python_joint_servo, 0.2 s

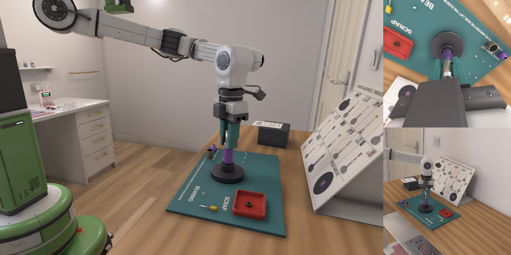R joints -42 77 96 75 -79 -81 100, 875 6 114, 0 0 -100, -71 71 0, 25. Torso joints 481. Base. Camera 965 -584 340, -31 90 -29, 95 32 0
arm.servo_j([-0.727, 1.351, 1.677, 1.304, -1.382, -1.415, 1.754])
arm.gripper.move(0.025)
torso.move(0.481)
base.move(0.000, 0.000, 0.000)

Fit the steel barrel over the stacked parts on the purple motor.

arm.servo_j([-0.724, 1.366, 1.702, 1.306, -1.401, -1.394, 2.270])
arm.gripper.move(0.000)
